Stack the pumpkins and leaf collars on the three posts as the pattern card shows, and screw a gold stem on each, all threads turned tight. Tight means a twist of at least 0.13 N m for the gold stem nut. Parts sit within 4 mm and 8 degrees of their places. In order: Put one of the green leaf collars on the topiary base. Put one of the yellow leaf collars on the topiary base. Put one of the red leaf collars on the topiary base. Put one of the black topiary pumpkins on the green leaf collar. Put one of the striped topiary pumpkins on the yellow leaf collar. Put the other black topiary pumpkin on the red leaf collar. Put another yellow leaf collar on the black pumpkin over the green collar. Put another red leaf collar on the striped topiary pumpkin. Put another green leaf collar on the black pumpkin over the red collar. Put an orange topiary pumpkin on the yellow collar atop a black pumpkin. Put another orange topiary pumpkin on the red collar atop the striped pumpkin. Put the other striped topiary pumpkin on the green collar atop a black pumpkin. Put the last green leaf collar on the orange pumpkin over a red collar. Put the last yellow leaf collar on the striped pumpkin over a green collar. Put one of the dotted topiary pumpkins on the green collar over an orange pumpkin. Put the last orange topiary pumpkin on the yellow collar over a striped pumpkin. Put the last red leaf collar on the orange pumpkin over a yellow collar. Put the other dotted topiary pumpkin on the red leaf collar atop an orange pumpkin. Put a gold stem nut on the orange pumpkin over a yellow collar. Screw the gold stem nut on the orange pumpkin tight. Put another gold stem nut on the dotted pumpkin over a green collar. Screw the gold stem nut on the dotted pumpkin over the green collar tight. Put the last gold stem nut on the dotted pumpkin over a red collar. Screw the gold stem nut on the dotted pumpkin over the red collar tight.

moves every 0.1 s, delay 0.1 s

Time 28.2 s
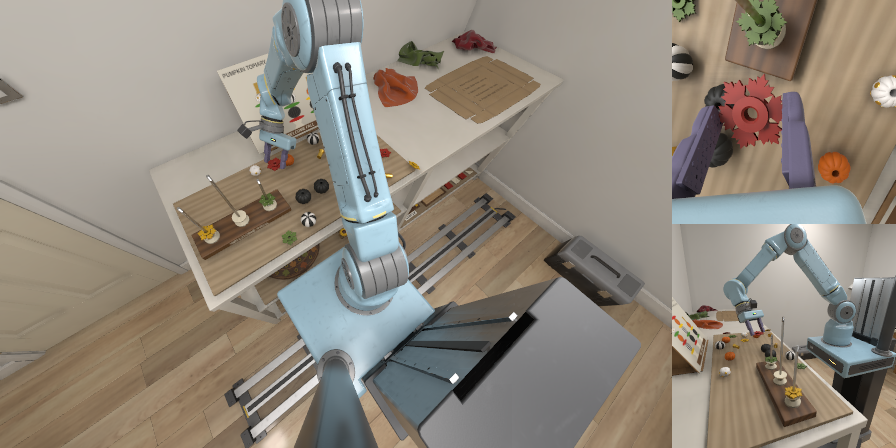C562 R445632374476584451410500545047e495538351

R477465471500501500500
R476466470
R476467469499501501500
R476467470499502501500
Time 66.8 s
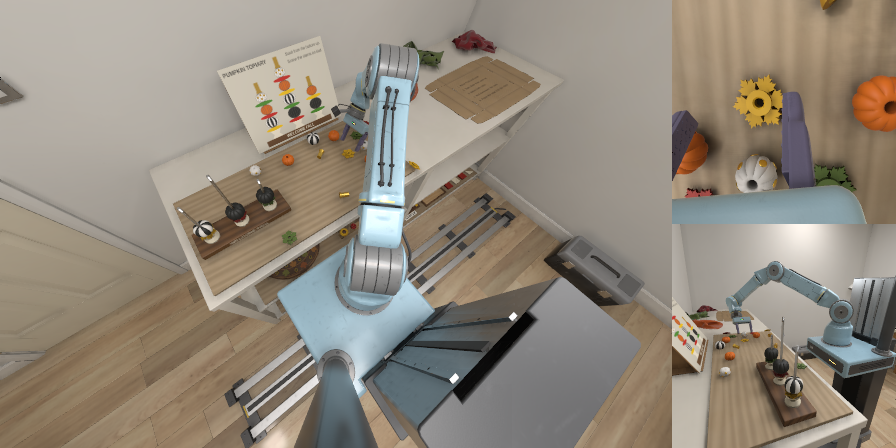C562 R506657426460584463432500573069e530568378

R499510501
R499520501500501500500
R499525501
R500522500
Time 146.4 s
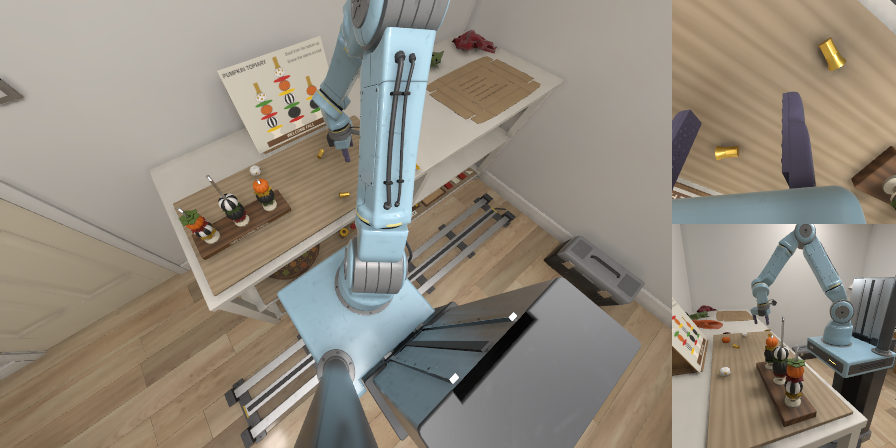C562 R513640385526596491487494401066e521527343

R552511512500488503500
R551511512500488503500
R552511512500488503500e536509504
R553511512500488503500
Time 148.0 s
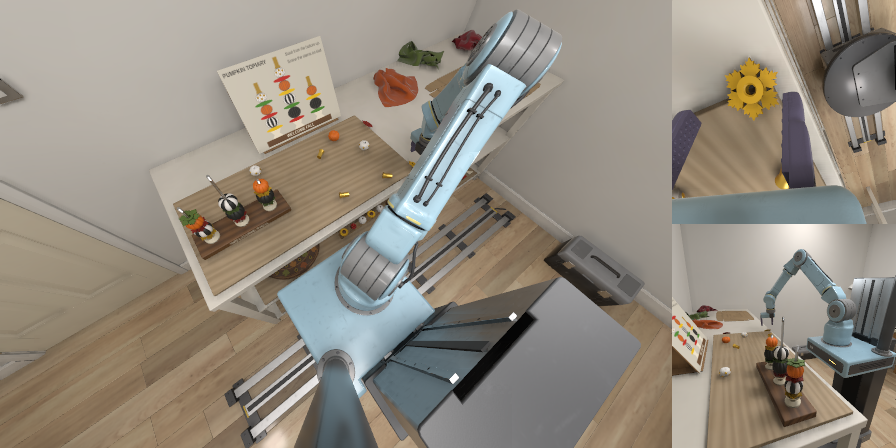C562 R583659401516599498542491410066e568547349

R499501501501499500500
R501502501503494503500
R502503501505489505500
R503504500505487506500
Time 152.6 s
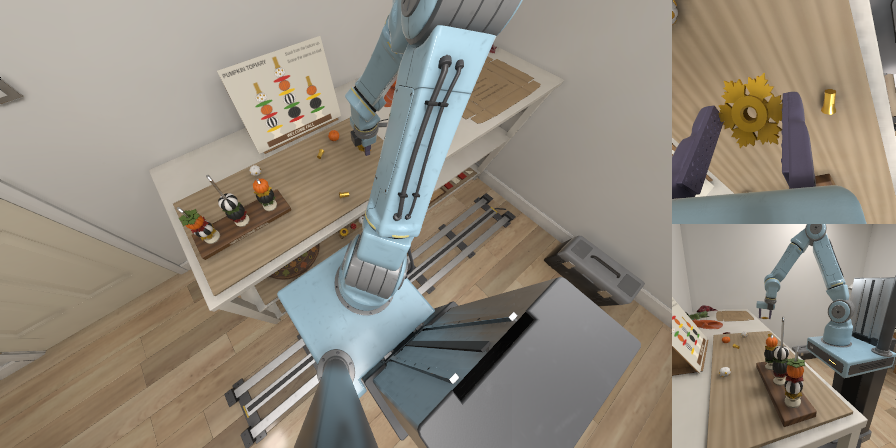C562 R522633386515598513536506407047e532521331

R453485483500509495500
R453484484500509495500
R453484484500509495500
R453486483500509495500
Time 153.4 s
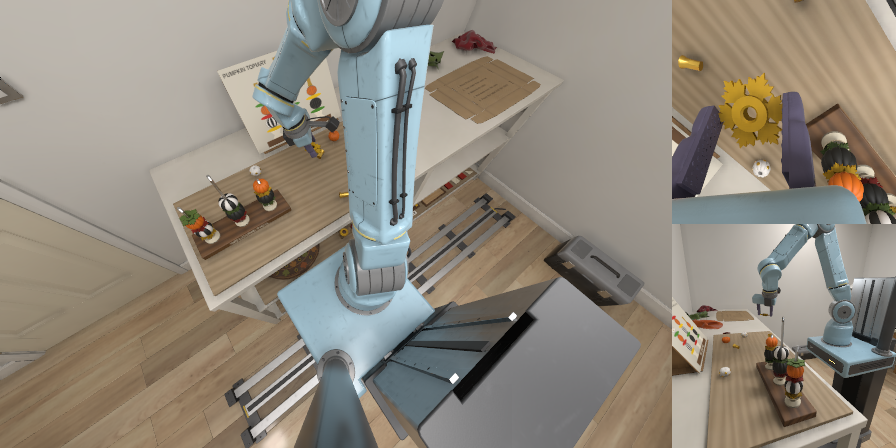C562 R482620371532594507510504401047e511518324

R452487482499508495500
R452487481499508495500
R453487481499509495500
R453488481499509495500
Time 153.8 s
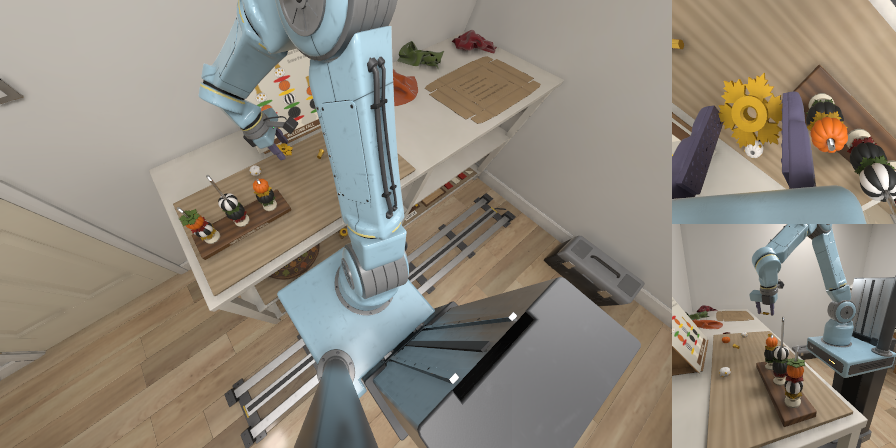C562 R459613361541591501495503400047e498522328

R453488480498509495500
R453488480498508496500
R453488480498508496500
R453488480498509495500
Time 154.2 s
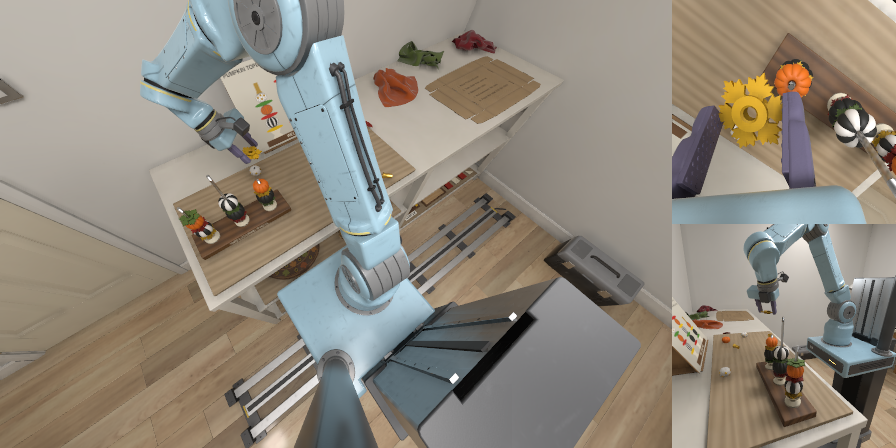C562 R438607352546588493483502402047e484528330

R453489481498509495500
R457490482498507496500
R462491483498506497500
R471493487498505498500
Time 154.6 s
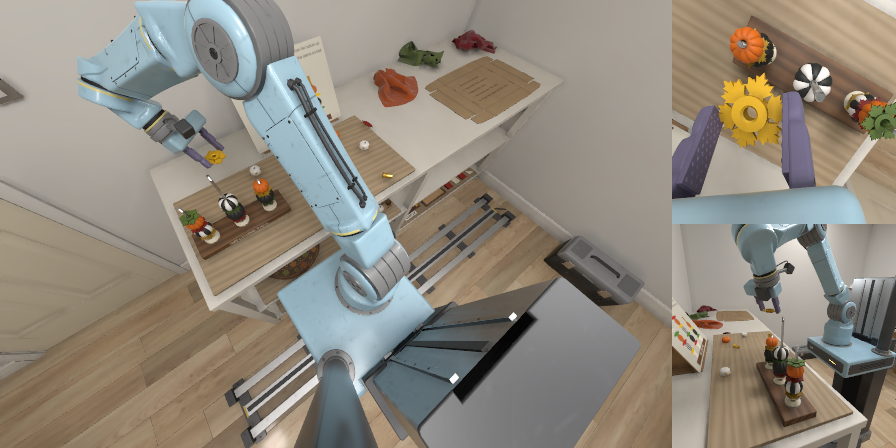C562 R422603345550585486473501404047e472534331

R479495492499504498500
R489498496
hold
hold
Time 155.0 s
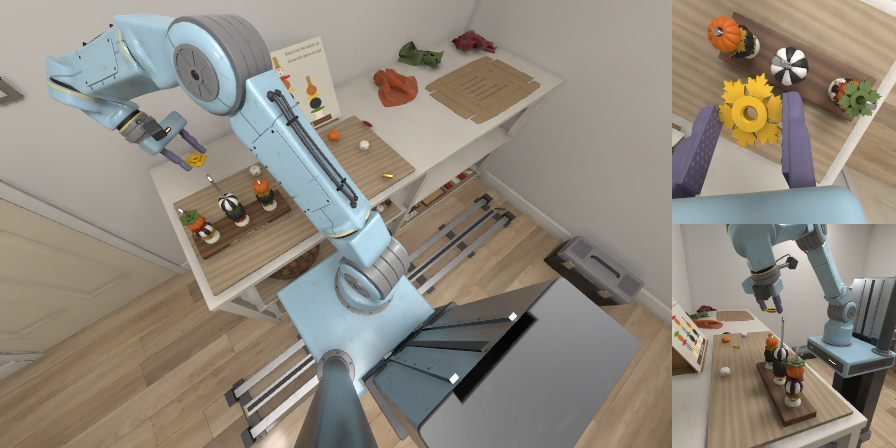C562 R414602341552584483468500405047e464540330

hold
R505500494e506496501
R511500487
R513500484500501500500
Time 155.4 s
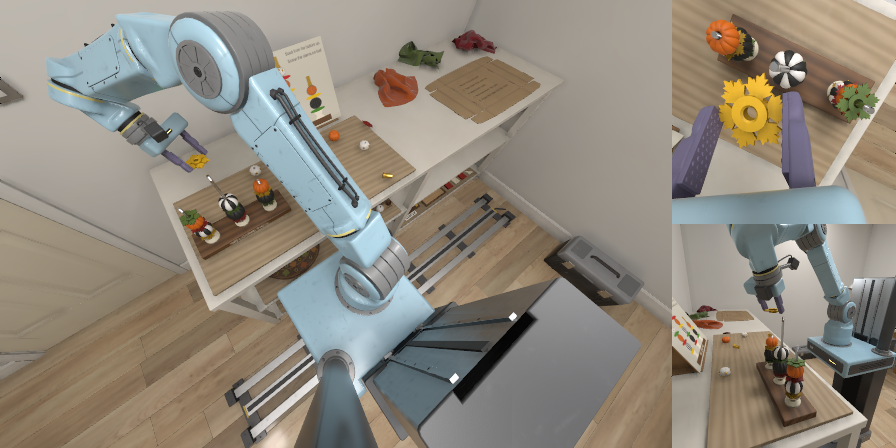C562 R415602340551584483468500405047e465539330

R511501485
R508502490
R505504494
R502505497
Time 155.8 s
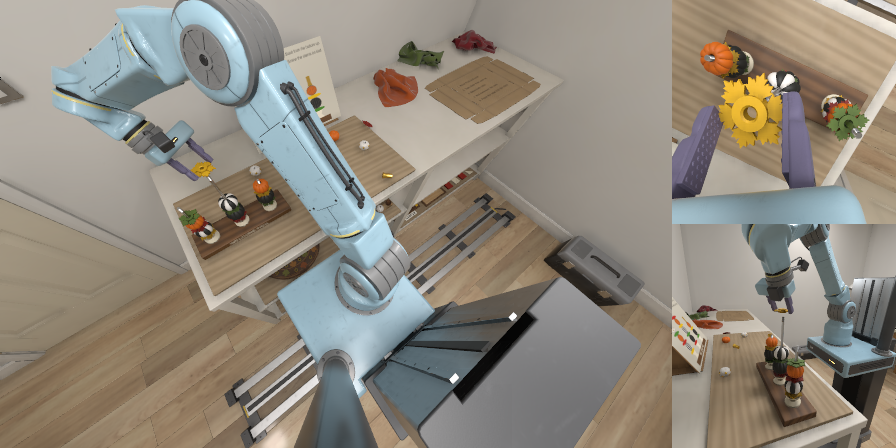C562 R420603334551584482467500406047e470534328

R500506500
R500508500
R500510500
R500512500
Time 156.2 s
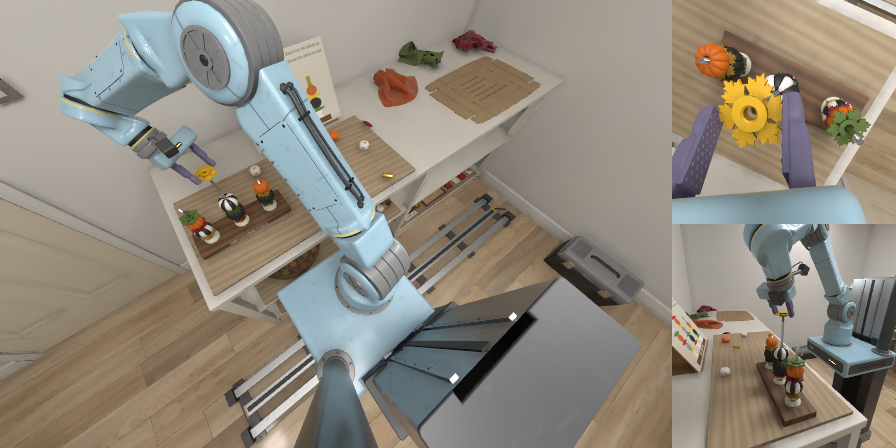C562 R420605334551584482467500405047e469535328

R500516500
R500525500
R500535500
R500539500
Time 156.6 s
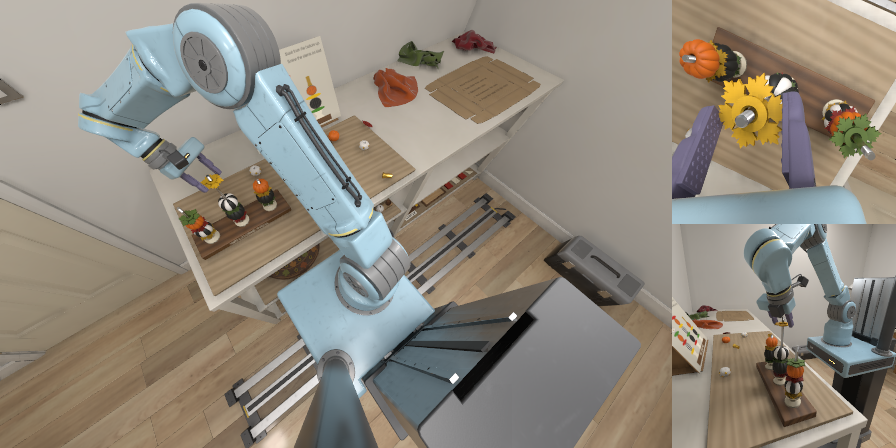C562 R420614334552584482467500406047e467537330

R500539500
R500529500
R500519500
R500510500
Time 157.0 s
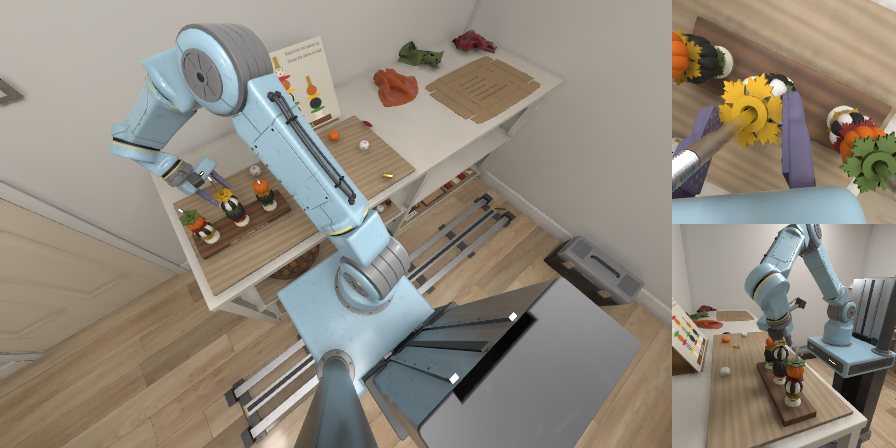C562 R420630334552584482467500406047e463544334

R500505500
hold
R500501500500500500513
hold
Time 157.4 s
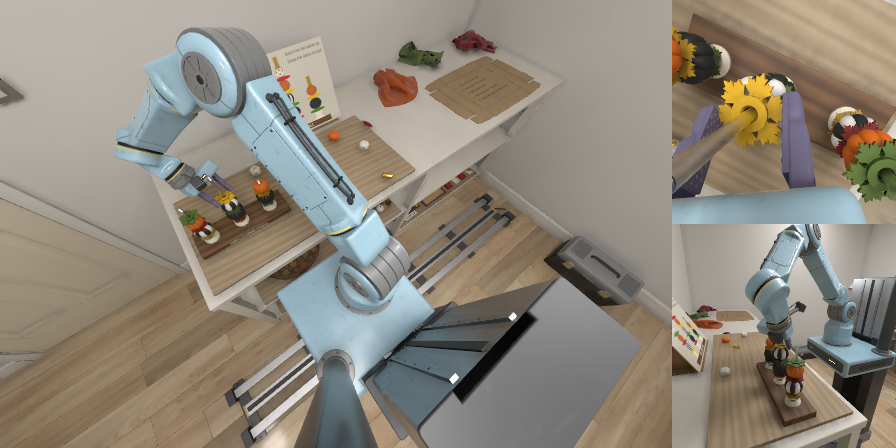C562 R420631334551584483467501406047e462544335

hold
hold
hold
R500500498e501501503
R499500496
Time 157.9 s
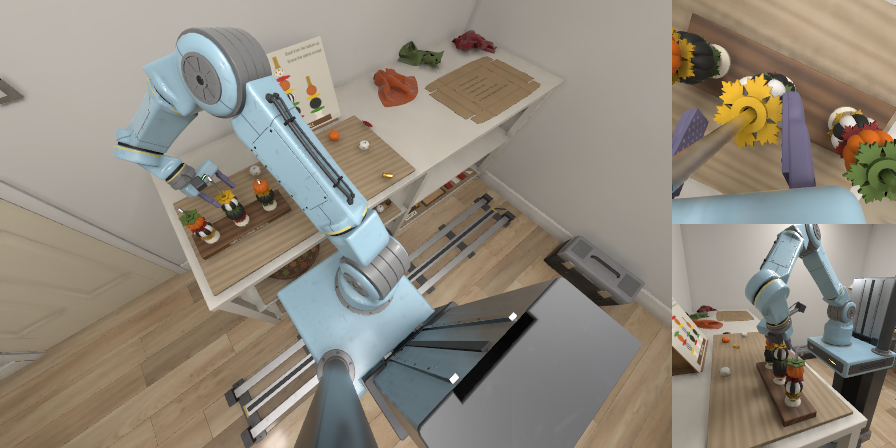C562 R420631334551584483467500406060e462544335

R499500497
hold
hold
hold
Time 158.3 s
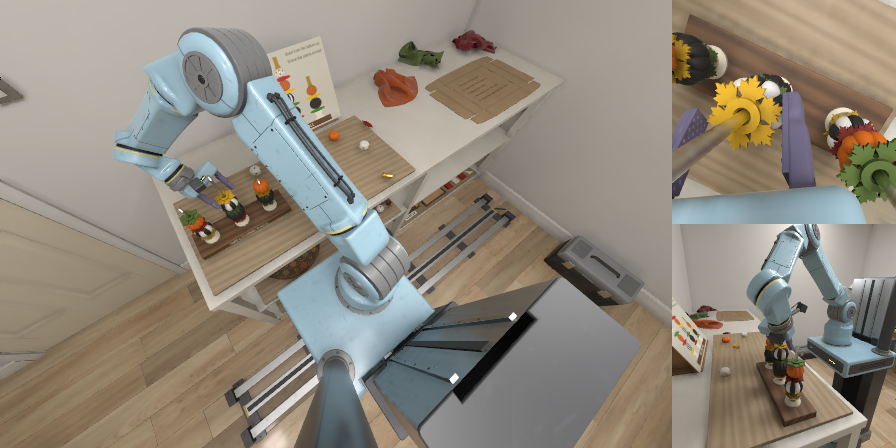C562 R420631333551584483467500406060e462545335

R495492502
R490485506
R489484517
R491489530499501500500
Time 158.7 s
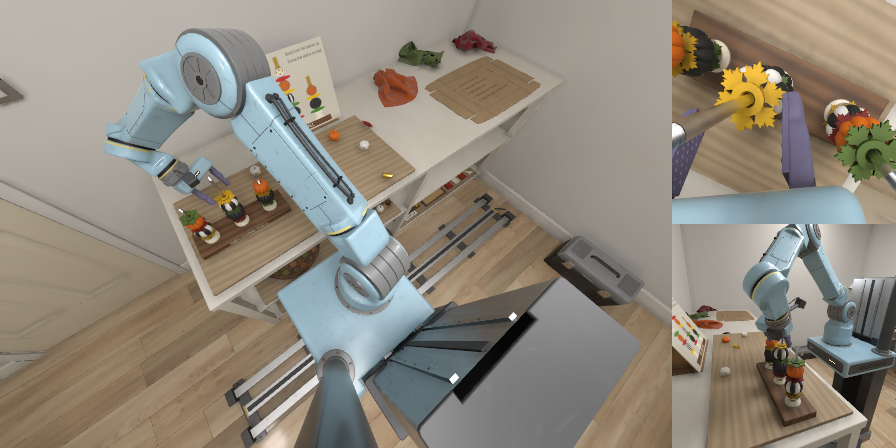C562 R416626336551584483467500405060e461545335

R496500542499502499500
R502511548
R505520547500502500500
R506523546500502500500
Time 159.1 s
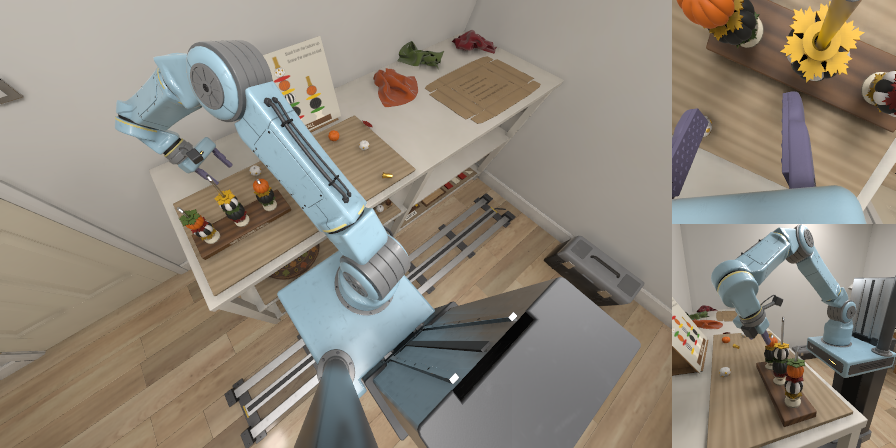C562 R416628353552583481465500406060e460550340

R505527544500502500500
R506529544501502500500
R506530542501502501500
R506530541500502501500
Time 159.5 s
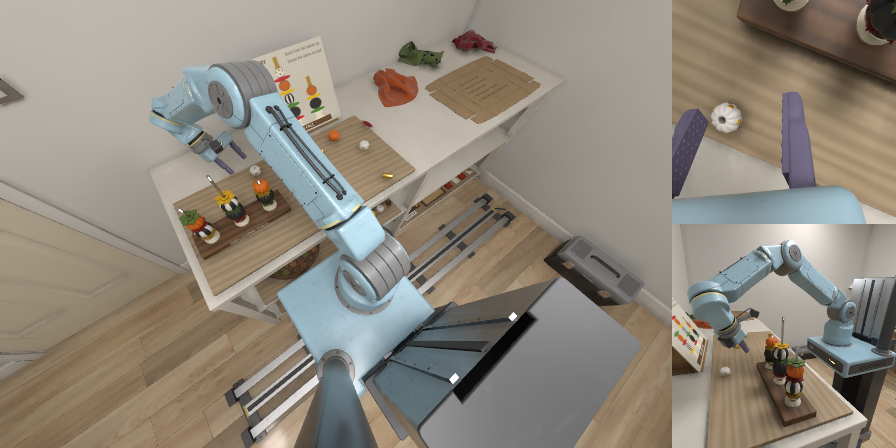C562 R418641374551584479462500408060e458565352

R505528538500502500500
R505526533501502500500
R503523520
R502520510
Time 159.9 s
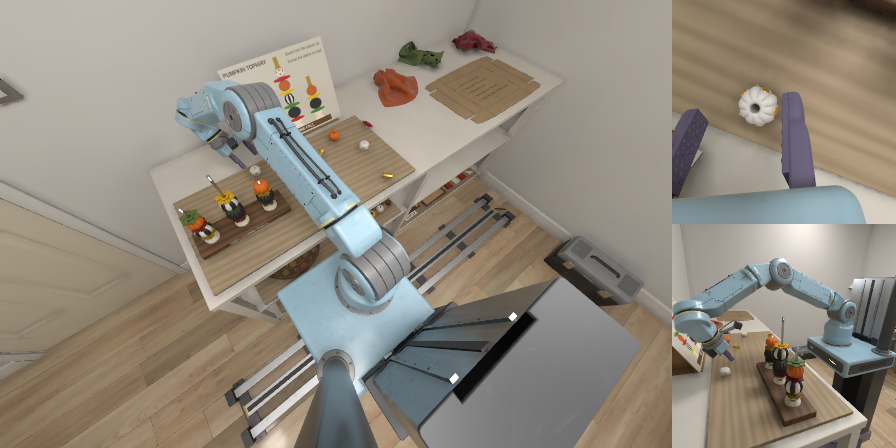C562 R420653388550584478460500409060e457578358

R500511503e502509505
hold
hold
hold
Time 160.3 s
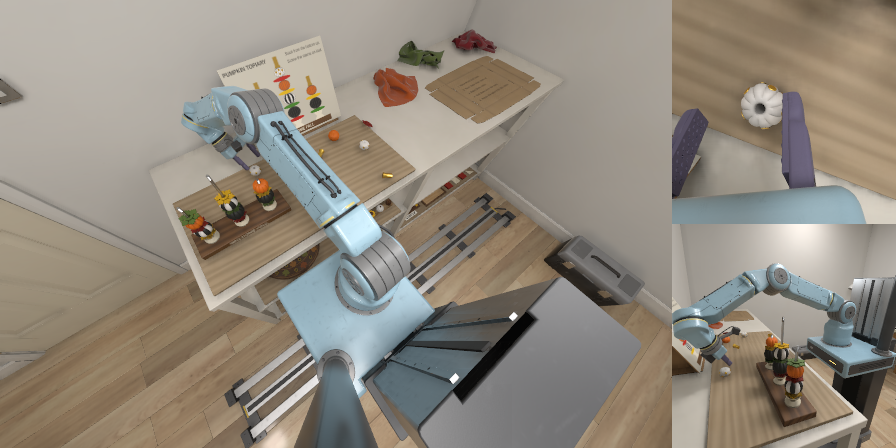C562 R420655389550584478460500408060e457580359

hold
hold
R499511499
R498522499
R498526499
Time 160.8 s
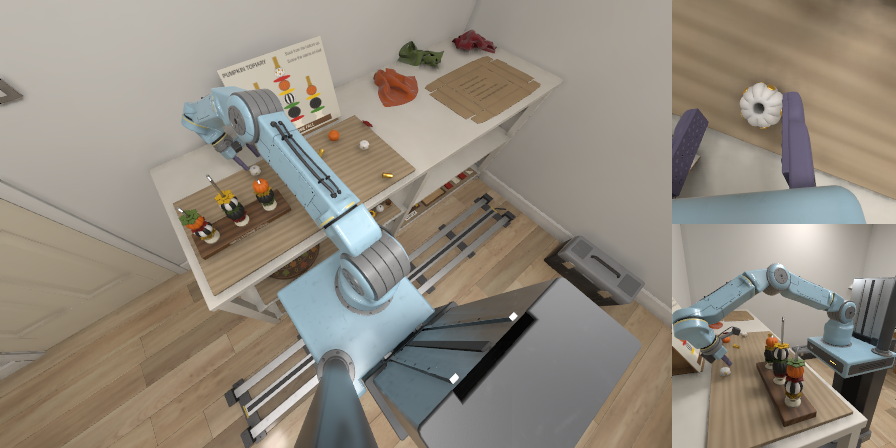C562 R420657389550584478460500409060e457581360

R500523500
R501517501
R502512503
R502506504
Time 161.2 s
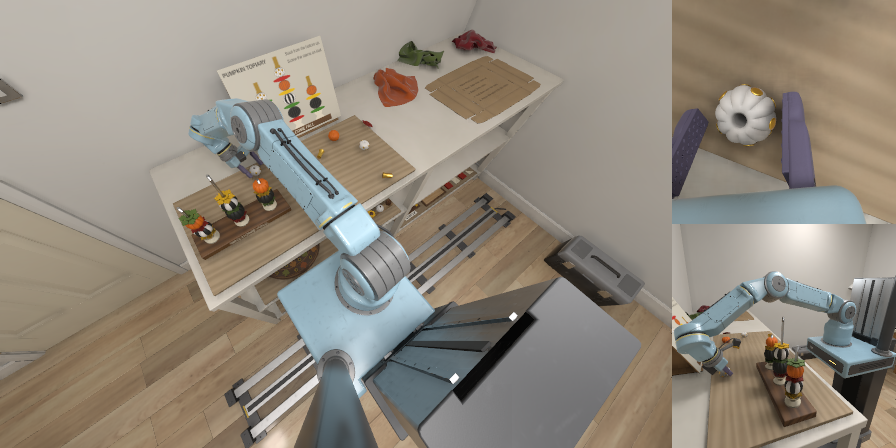C562 R420667389550584478460500408060e456588361

R502503504
R501501503
hold
hold
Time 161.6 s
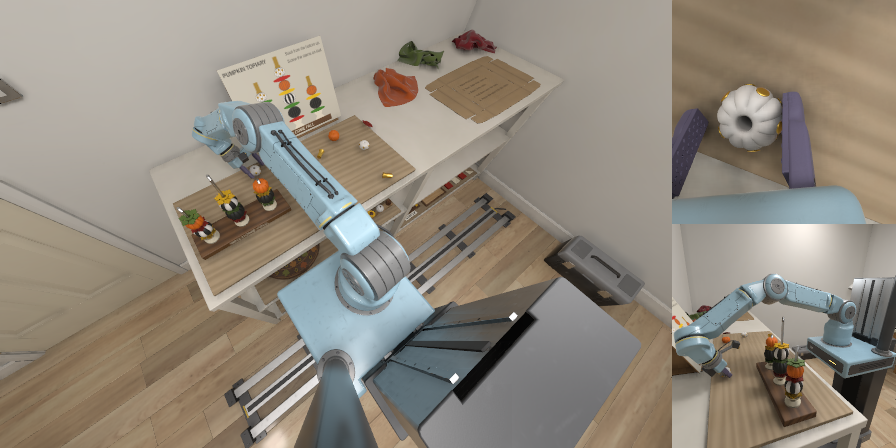C562 R421669390550584478460500408060e456589361

R500500500500500500475
hold
hold
hold
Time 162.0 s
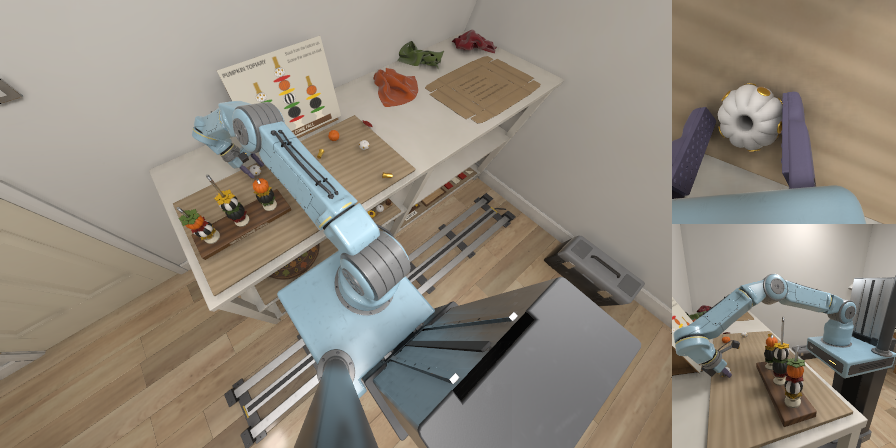C562 R421669390550584478460500408048e456589361

hold
hold
R500500501500500500491
hold
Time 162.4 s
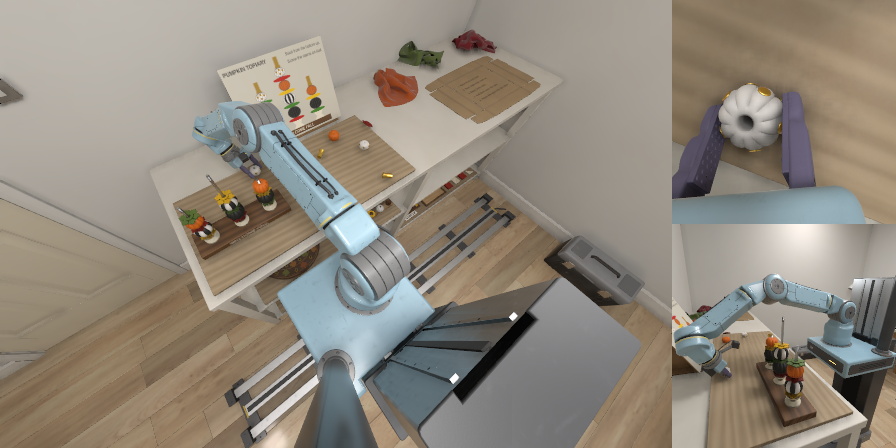C562 R421669390550584478460500408041e456589361

R500500500
hold
hold
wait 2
R500490500
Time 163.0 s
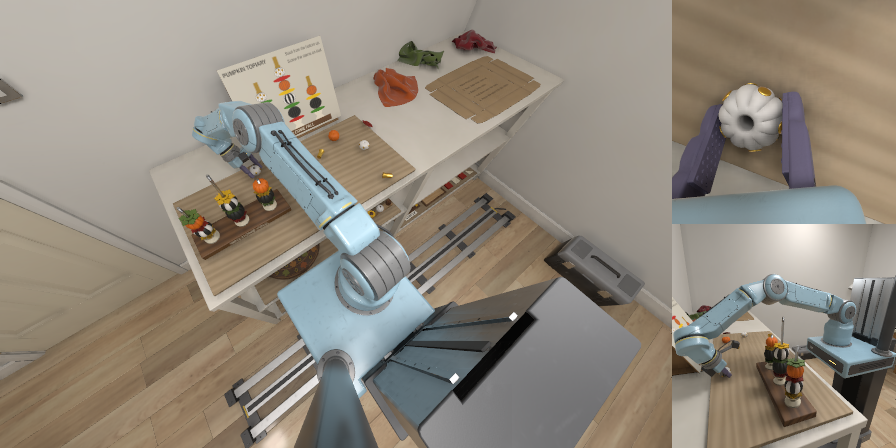C562 R421669390550584478460500408041e456589361

R499479498500501500500
R497468491500504500500
R493464483500508500500
R489464472500513500500
